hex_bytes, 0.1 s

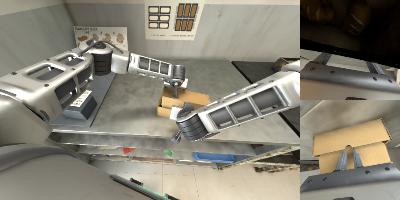R 153 380 269, 22 67 70, -95 0 30, 20. L 147 408 462, 18 81 56, -95 0 30, 96. Base. Head 19 49. Camera 481, 0 75 66, 100 0 0

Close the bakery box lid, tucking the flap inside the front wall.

7887657477F7816802D218007FD8068008008001FB800800800800800
